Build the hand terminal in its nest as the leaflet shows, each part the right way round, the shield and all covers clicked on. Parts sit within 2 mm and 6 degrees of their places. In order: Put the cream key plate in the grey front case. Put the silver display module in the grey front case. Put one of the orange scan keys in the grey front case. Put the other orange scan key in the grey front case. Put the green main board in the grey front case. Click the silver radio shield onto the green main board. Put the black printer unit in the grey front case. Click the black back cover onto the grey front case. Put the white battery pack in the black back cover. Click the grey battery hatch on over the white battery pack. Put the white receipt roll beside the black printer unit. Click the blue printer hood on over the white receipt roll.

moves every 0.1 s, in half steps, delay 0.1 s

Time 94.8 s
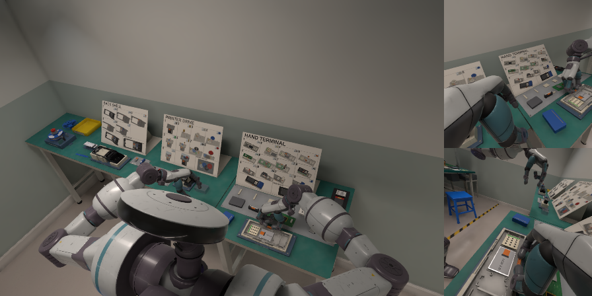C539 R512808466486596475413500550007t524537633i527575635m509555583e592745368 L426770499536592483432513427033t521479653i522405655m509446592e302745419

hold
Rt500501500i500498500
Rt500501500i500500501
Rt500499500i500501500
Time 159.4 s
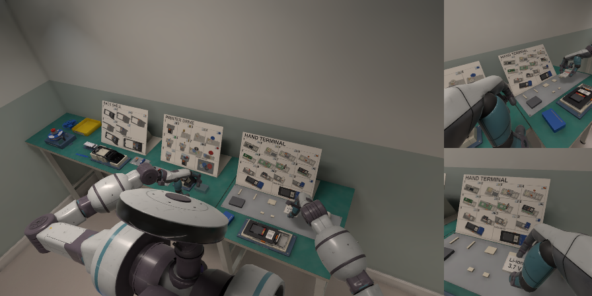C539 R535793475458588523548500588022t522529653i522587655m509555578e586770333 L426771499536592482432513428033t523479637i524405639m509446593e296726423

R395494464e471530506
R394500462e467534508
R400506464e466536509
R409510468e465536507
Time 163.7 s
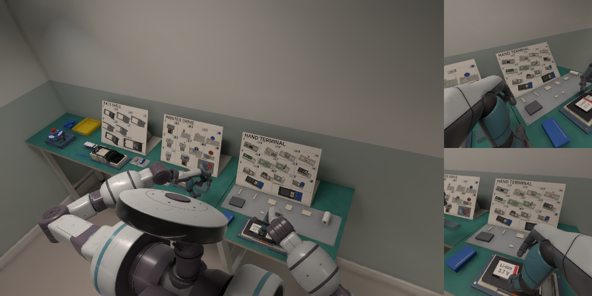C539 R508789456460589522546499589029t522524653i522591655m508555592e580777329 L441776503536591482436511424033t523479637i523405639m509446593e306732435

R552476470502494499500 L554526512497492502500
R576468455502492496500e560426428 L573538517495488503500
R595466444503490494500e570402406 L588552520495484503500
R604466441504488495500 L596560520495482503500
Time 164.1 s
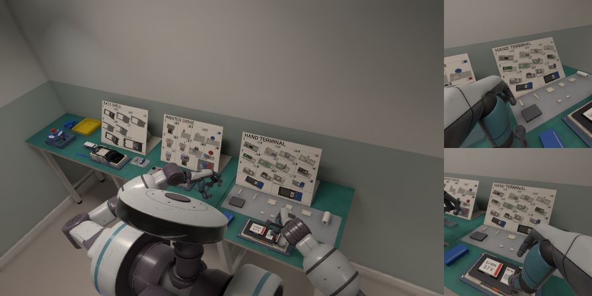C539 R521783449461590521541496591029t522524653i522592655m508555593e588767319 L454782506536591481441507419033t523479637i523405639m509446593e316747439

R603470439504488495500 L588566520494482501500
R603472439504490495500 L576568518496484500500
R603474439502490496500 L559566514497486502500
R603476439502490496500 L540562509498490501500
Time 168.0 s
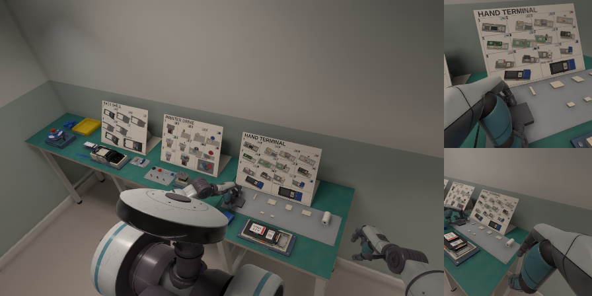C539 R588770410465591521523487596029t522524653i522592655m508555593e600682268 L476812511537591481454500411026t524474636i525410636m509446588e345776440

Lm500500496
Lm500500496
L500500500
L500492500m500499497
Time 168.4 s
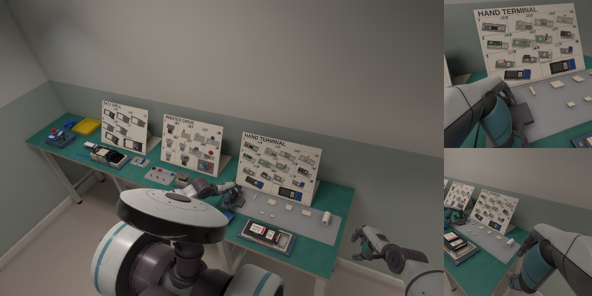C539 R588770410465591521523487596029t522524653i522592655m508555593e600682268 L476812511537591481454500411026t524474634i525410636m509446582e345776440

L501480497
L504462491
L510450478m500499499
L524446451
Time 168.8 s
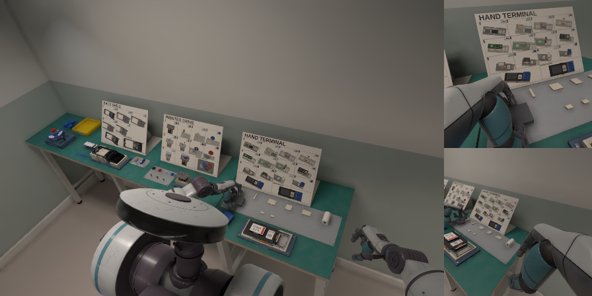C539 R588770410465591521523487596029t522524653i522592655m508555593e600682268 L477807509537591481454500411027t524474634i525410636m509445580e344775441

L537450425
L545462406501502502500
L548474400
L550486396
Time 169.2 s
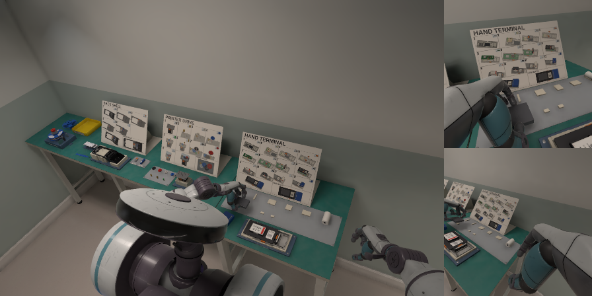C539 R588770410465591521523487596029t522524653i522592655m508555593e600682268 L485797493537591482454501411027t524474634i525409636m509444579e349780439

L548494397e538534482
L545502404498502501500
L543508415
L535514433
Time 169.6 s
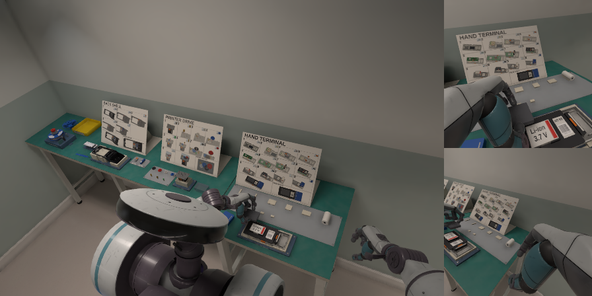C539 R588770410465591521523487596029t522524653i522592655m508555593e600682268 L494796473537591481453501412027t524474634i525409636m509444579e355785436

L524520451500502500500
L513522471
L504518491
L501510497
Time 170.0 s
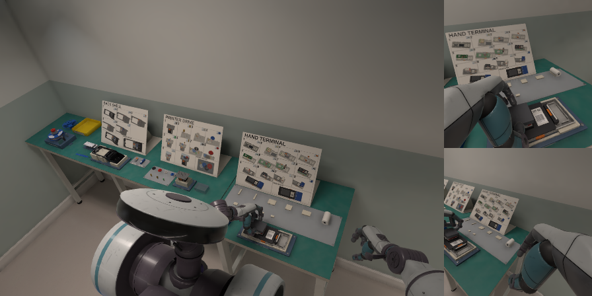C539 R588771410465591521523487596029t522524653i522592655m508555593e600682268 L500800462536591481453501412027t524474634i525409636m509444579e360791430

L500504500
R500500500
L500500500
hold
L499502498499500498500
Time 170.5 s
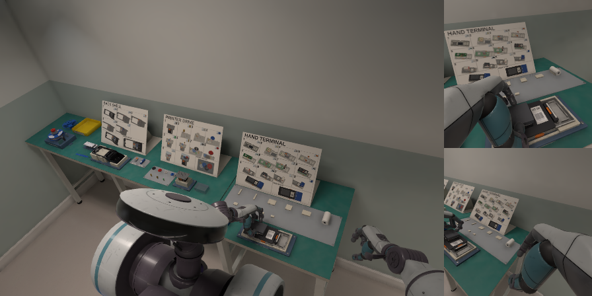C539 R588770410465591521523487596029t522524653i522592655m508555593e600682268 L500801462536591481452501412027t524474634i525409636m509444579e360791430

L496504498501498497500
L496508498
L499512498
L501512502
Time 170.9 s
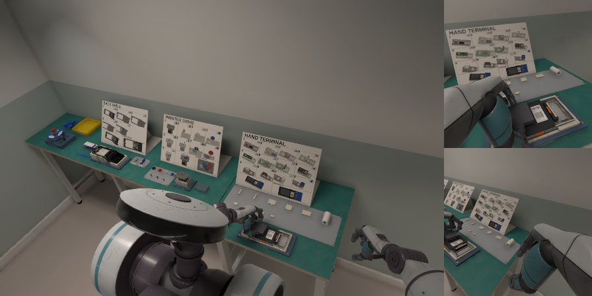C539 R588770410465591521523487596029t522524653i522592655m508555593e600682268 L500802461538591481453501412027t524474634i525409636m509444579e359792428

L501514502
L500512500
L500508500
L500508500
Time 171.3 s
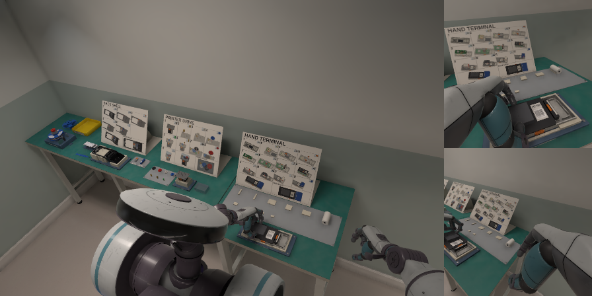C539 R588770410465591521523487596029t522524653i522592655m508555593e600682268 L500805462538591481453501412027t524474634i525409636m509444579e358792427

L500510500
L500514500
L500516500
L500518500
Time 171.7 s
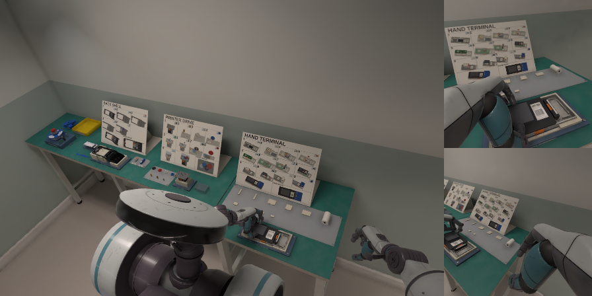C539 R588770410465591521523486596029t522524653i522592655m508555593e600682268 L500805462538591482453502412027t525474633i526409635m509444579e358792426

L500520500
L500520500
hold
L500514500
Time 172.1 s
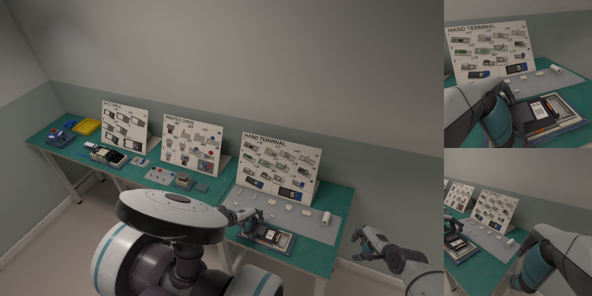C539 R588770410465591521523486596029t522524653i522592655m508555593e600682268 L500806461538591482453503412027t525474633i526409634m509444579e358792426

L500508500
L500504500
L500500500e500496507
hold
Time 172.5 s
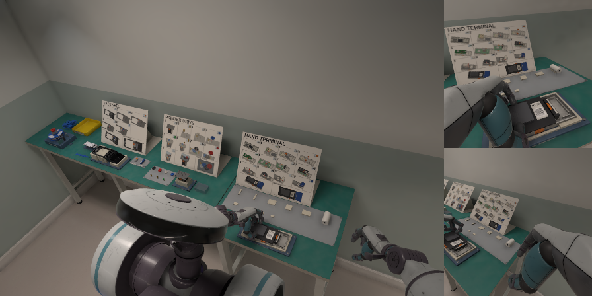C539 R588771410465591521523487596029t522524653i522592655m508555593e600682268 L500806461538591482453502412027t525474634i526409634m509444579e358792427

hold
Lt500492498i500508498
Lt500497499i500503499
Lt500501500i500499500
hold
Lt500502500i500499501
Li499499502
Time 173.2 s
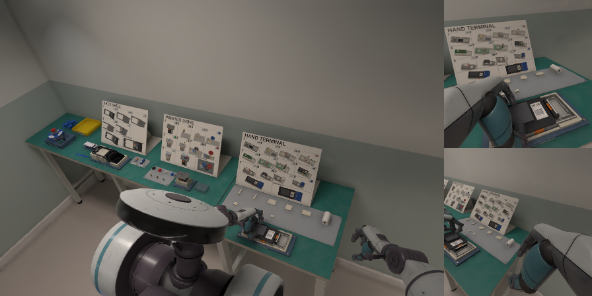C539 R588770410465591521523487596029t522524653i522592655m508555593e600682268 L500805461538591482453502412029t524476634i525408635m509444579e358792427

Lt500503503i499497506
Lt500503503i499496506
hold
Lt500501502i500499501m500501502
hold
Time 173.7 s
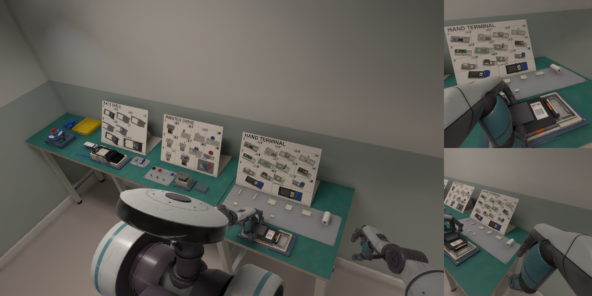C539 R588770410465591521523487596029t522524653i522592655m508555593e600682268 L500805461538591482453502412034t524479637i524405641m509445579e358792427

Li500500499m500500502
Lt499500500
L501500502i500501498
L501498502
L500492500
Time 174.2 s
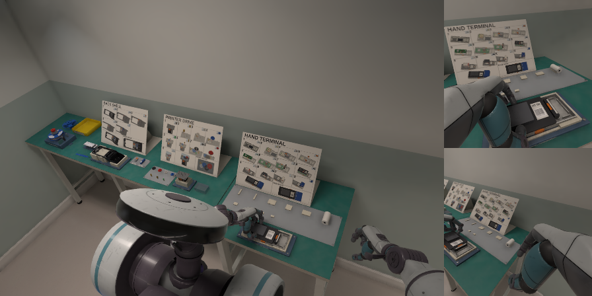C539 R588770410465591521523487596029t522524653i522592655m508555593e600682268 L500805462538591481453501412034t524479637i525405639m509445581e358792427

L500484500m500501504
L500468500m500501507
L502454499i499499501m500500507
L502450499m500500507
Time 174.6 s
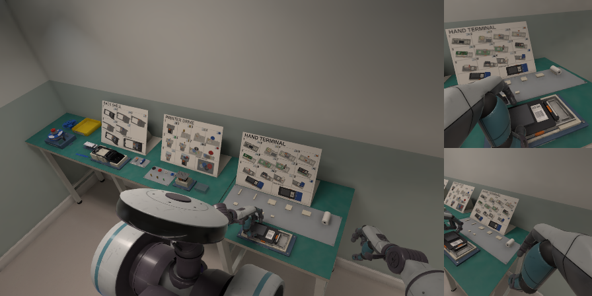C539 R588770410465591521523487596029t522524653i522592655m508555593e600682268 L500800462538591481453501412033t523479638i524406638m509446587e359791430

L500456500
L500472500
Lm500500501
Lm500500501
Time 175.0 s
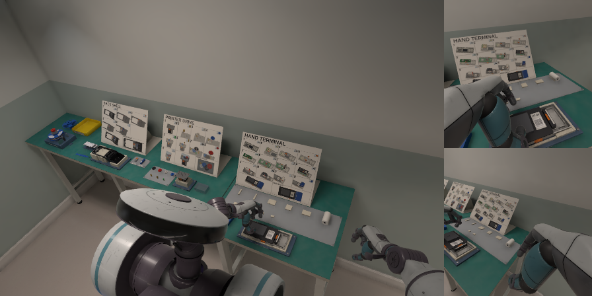C539 R588770410465591521523487596029t522524653i522592655m508555593e600682268 L500792462538591482453501412033t523479638i524405639m509446592e361790432

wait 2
Lt500502504i499496505
Lt502512512i498485513
Lt500523515i498474513
Lt497528510i499476508
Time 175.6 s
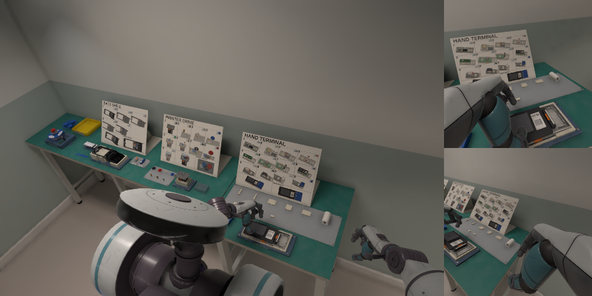C539 R588770410465591521523487596029t522524653i522592655m508555593e600682268 L500793462538591481453501412041t524483643i522398646m509446593e361790432

Lt499521503i501487502
Lt499512499i501493499
Lt499505499
Li500497499
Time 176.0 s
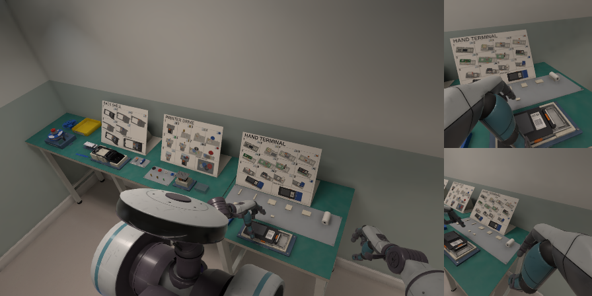C539 R588770410465591521523487596029t522524653i522592655m508555593e600682268 L500793462538591481453501412083t523513652i522373654m509446593e361790432

hold
hold
hold
L510496501t500493502i500502501
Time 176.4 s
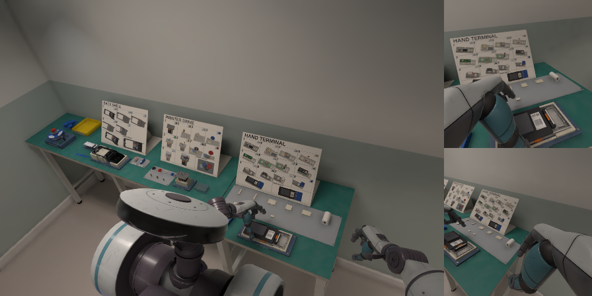C539 R588770410465591521523487596029t522524653i522592655m508555593e600682268 L500793462538591481453501412085t521514652i522370653m509446593e361790432

L521494504t500489502i499505502
L539494507499500498500t500487501i499508502
L556494509t500488500i500510501
L579496512t500490499i500510500e583510523
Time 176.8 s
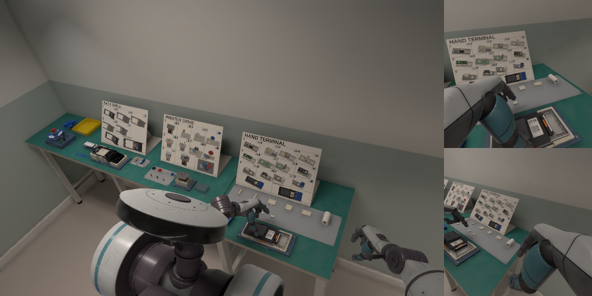C539 R588770410465591521523487596029t522524653i522592655m508555593e600682268 L506791463538590481453501412069t521501654i521378655m509446593e367792434

L594496514499500498500t500490500i500510500e597508526
L602496516t500493500i500509500e604506520
L605498517499500498500t500493500i500510500e606502514
L607500516499500498500t500495500i500509500e603498513
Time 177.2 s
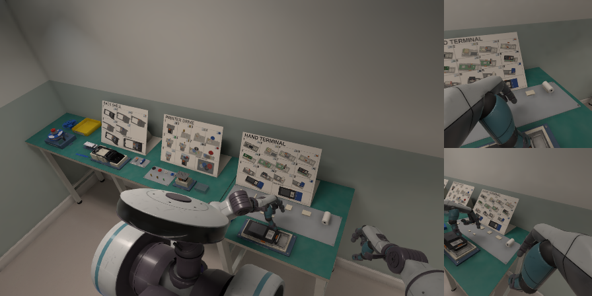C539 R588770411465591521523487596029t522524653i522592655m508555593e600681268 L530791466539590480453500412050t521490653i521392655m509446593e393793439

L604504515499500498500i500504500
L605504517t500499500
L605504517501500497500t500495500i500505500m500500499e591484509
L606508514498500497500t500499500i500501500m499500500e577466531
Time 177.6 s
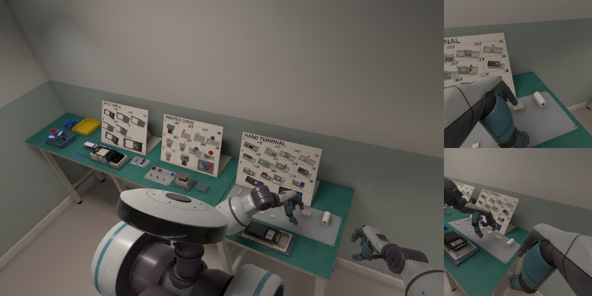C539 R588770410465591521523487596029t522524653i522592655m508555593e600682268 L553792470539590478452500412044t522486653i521398655m509446593e414791442

L604512515t500496500i500504500e574462531
L596514518t500502500i500499500m500500501e576474511
L585516515e570484496
L569522510501500497500e555490491
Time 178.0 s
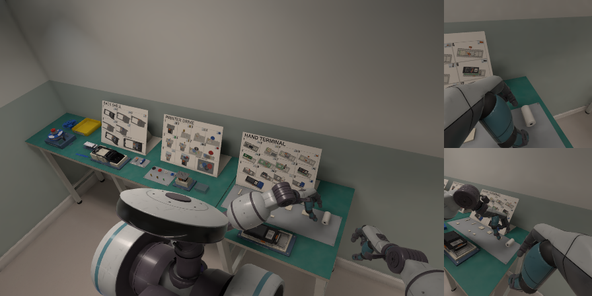C539 R588771411465591521523487596029t522524653i522592655m508555593e600682268 L572794473539589477452499412041t522484653i521400655m508446593e427785446

L551524507e538494489
L526524505e517500490
L508520502501498497500e502504492
L499516503
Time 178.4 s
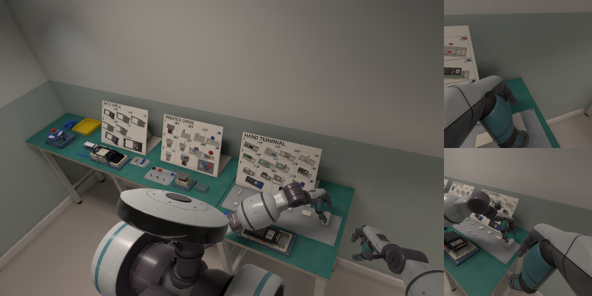C539 R588770410465591521523487596029t522524653i522592655m508555593e600682268 L581799474540589477452499412043t521486653i521399655m508446593e437783445

L498506501
hold
hold
L499504498
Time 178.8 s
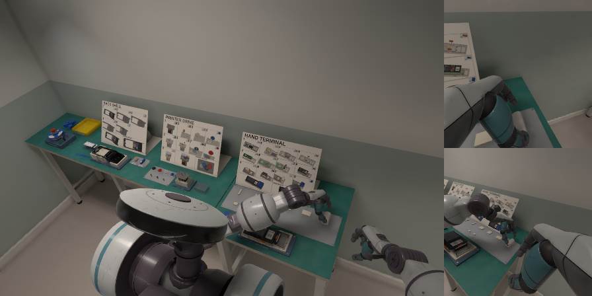C539 R588770410465591521523487596029t522524653i522592655m508555593e600682268 L581800474540589478452500412043t521486653i521399655m508446593e436784444

L497508499500502500500
L497512499
L498516501
L500518500
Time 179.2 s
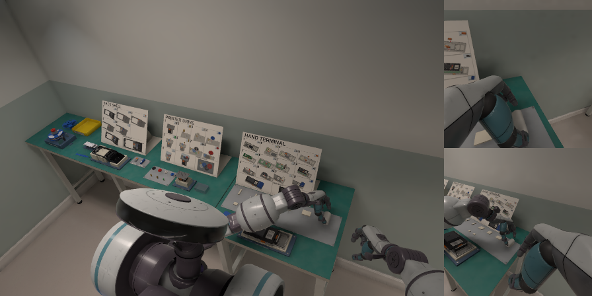C539 R588770410465591521523487596029t522524653i522592655m508555593e600682268 L581802474540589477451500413043t521486653i521399655m508446593e435784444

L502516499
L502512499
L500510500
hold
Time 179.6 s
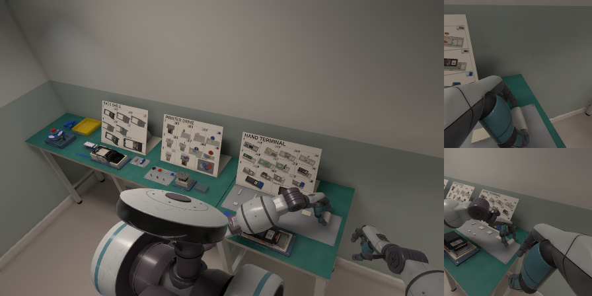C539 R588770410465591521523487596029t522524653i522592655m508555593e600682268 L581805474540589477451500413043t521486653i521399655m508446593e435785443

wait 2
Lt500496500i500503500
Lt500495500i500505500
Lt500495500
Lt500496500i500505500
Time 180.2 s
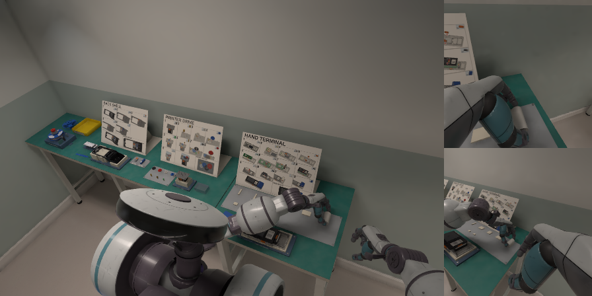C539 R588770410465591521523487596029t522524653i522592655m508555593e600682268 L581806474540589477452500413039t521483653i521401655m508446593e435785443

Lt500496500i500505500
Li501505500
Lt500499500i500502500
Lt500496499i500505499m500500497
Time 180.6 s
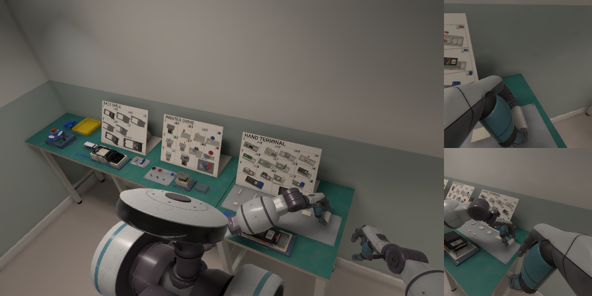C539 R588770410465591521523487596029t522524653i522592655m508555593e600682268 L581806474540589477452500413034t521480653i522406655m509446593e435785443

Lt501492499i501508499m500501496
hold
Lt501491499i501508499m500500496
Lm500500496
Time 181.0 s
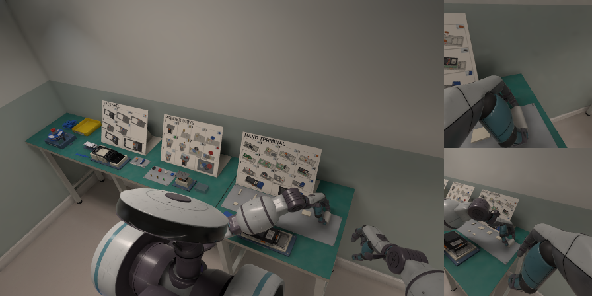C539 R588770410465591521523487596029t522524653i522592655m508555593e600682268 L581806474540589477452500413033t522480653i522406655m509447590e435785443

Li501509499m500500496
Lm500500496
hold
L500494500m500500496
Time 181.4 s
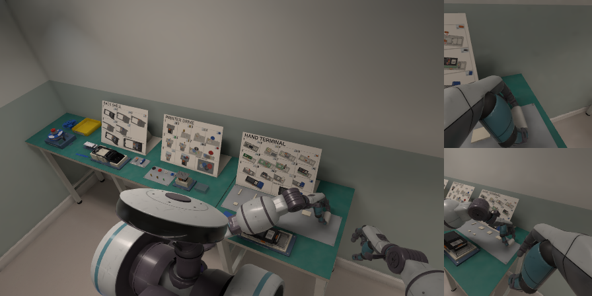C539 R588770410465591521523487596029t522524653i522592655m508555593e600682268 L581806474540589477452500413032t522479653i522407655m509446584e435785443

L500486500
L490476494m500499497
L471466487
L446466476
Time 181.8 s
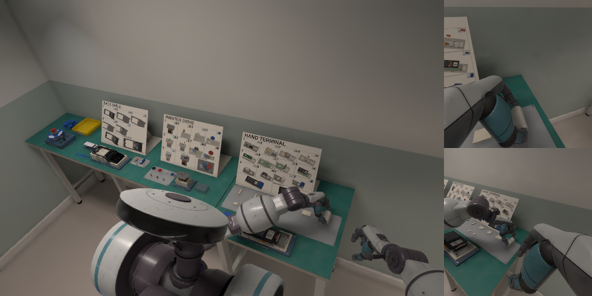C539 R588771410465591521523487596029t522524653i522592655m508555593e600682268 L579802473540589477452500412033t522479653i522407655m509446580e433786443

L423472464m500499498e435518504
L404482455498500501500e416524499
L394486451e409526491
L392492447e404524487
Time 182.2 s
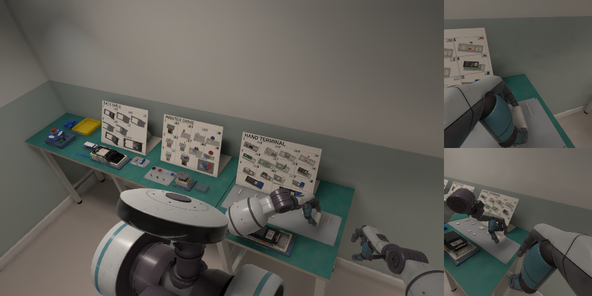C539 R588770410465591521523487596029t522524653i522592655m508555593e600682268 L564797467541589478452500412033t522479653i522407655m509444579e421789443

L392496447e402520483
L396500450e405516481
L404504455e411512483
L419506462e423508483
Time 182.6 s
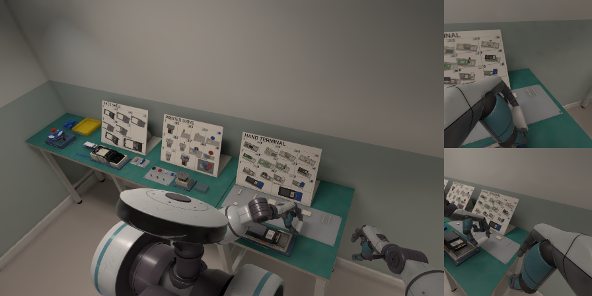C539 R588770410465591521523486596029t522524653i522592655m508555593e600682268 L541795455541588478452500412033t522479653i522407655m509444578e400794439

L436506470e438504485
L457508479e456500489
L477514488
L491512496
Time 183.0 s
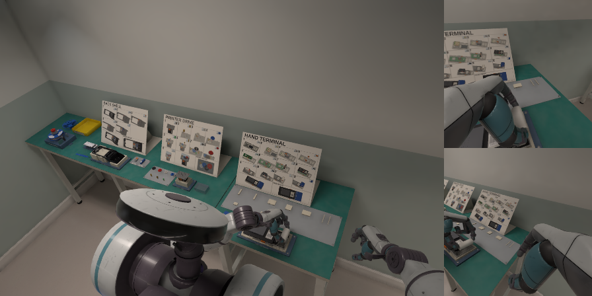C539 R588770410465591521523486596029t522524653i522592655m508555593e600682268 L527796449541588477452500412033t522479653i522407655m509444578e386795435

L497508499
hold
hold
hold
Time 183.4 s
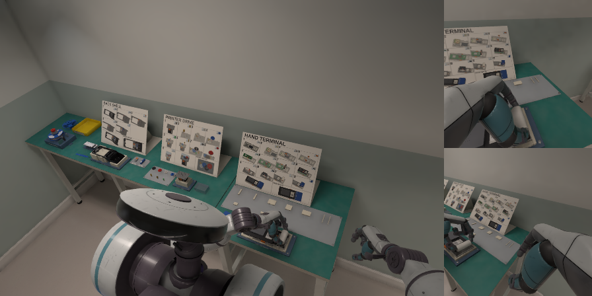C539 R588770410465591521523487596029t522524653i522592655m508555593e600682268 L526798448540589477452499412033t522479653i522407655m509444578e384796434

L499502498
L496504498
L497508499
L500510500
L502512499
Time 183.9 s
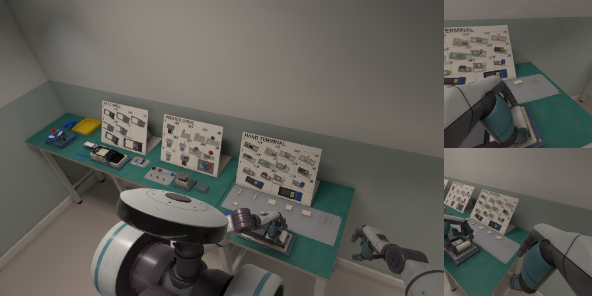C539 R588770410465591521523487596029t522524653i522592655m508555593e600682268 L525799448540589477452499412033t522479653i522407655m509444578e383796434

L500514500
L500514500
L500512500
L500510500
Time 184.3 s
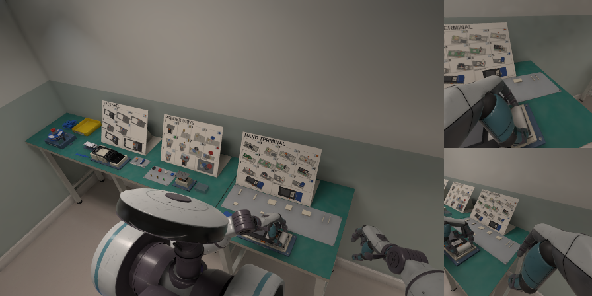C539 R588770410465591521523487596029t522524653i522592655m508555593e600682268 L525802448540589477452499412033t522479653i522407655m509444578e382796433

L500508500
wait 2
L500500500t500494499i501506499
Lt500498500i500502500
Lt500501500i500499500
hold
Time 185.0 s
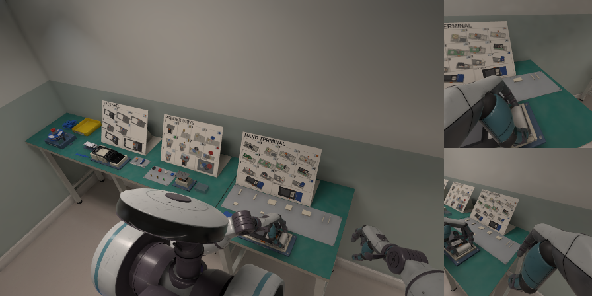C539 R588771410465591521523487596029t522524653i522592655m508555593e600682268 L525803448540589477452499412034t522480653i522406655m509444578e382797432

L500498500i500499500
Lt500501500i500498500
Lt500503500i500496500
hold
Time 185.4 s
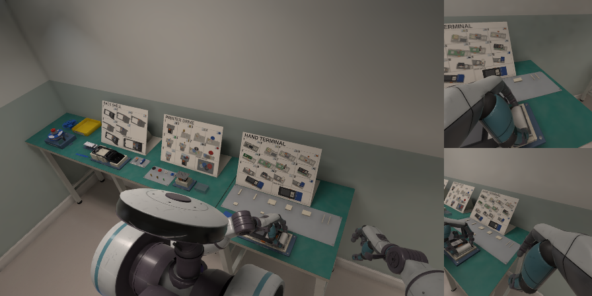C539 R588770410465591521523487596029t522524653i522592655m508555593e600682268 L525803448540589477452499412037t522482653i522404655m509444578e382797432

Lm500501504
Lt500499500m500502508
L500494500t500502500i500497500m500502509
L500484500t500506500i500493500m500500509
